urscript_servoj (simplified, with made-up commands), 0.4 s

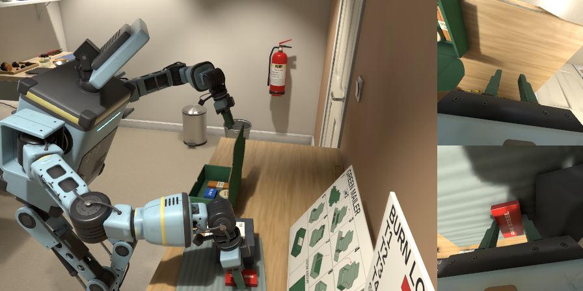R joints 102 38 -72 59 73 -75 10, 690 -358 863, 26 5 -96, -15 99 1, 47. L joints 125 59 -86 108 82 -84 48, 550 308 1018, 35 -2 -94, 2 100 -1, 36. Torso joints 402. Base. Camera 763 -1042 1605, -17 88 -45, 98 19 0
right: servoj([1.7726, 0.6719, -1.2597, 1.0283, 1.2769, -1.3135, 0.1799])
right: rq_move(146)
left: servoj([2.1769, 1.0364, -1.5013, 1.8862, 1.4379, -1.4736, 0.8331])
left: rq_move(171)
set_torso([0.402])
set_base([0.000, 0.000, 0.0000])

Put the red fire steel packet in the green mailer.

right: servoj([1.8002, 0.7279, -1.2367, 1.1222, 1.2936, -1.3829, 0.2185])
right: rq_move(169)
left: servoj([2.1779, 1.0379, -1.5009, 1.8901, 1.4378, -1.4745, 0.8352])
